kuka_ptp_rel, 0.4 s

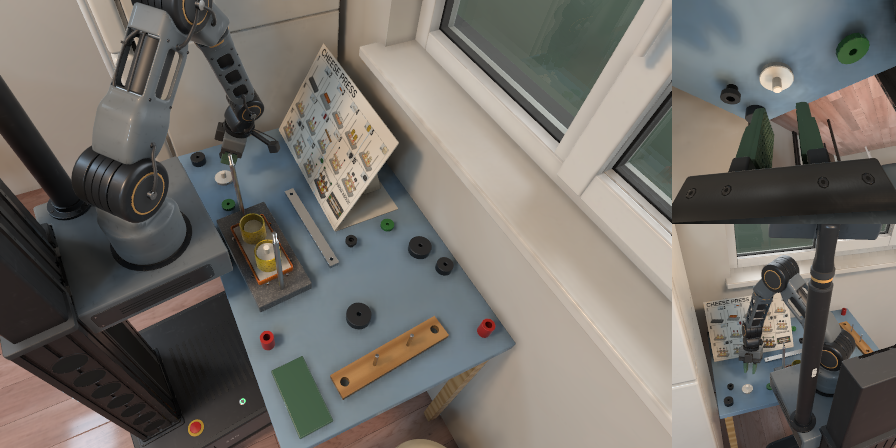R joints -34 40 122 36 32 32, 310 239 106, -29 18 -94, -52 -85 0, 26. Torso joints 572. Base. Camera 101 -612 965, 32 49 -81, 86 -51 3

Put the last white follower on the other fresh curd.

PTP_REL {A1 -6.32, A2 5.64, A3 -0.98, A4 9.68, A5 -4.52, A6 -4.06}
